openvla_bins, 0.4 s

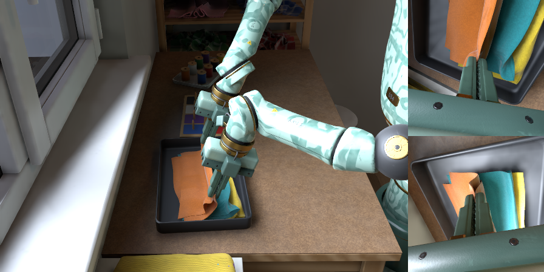R 6 8 1180, -33 80 49, 94 25 23, 2. L 23 122 1005, -32 81 49, 95 24 22, 3. Base. Camera 715, -3 -84 -54

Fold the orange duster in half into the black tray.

141 139 136 129 133 120 0 141 139 136 128 134 119 8 128 128 128
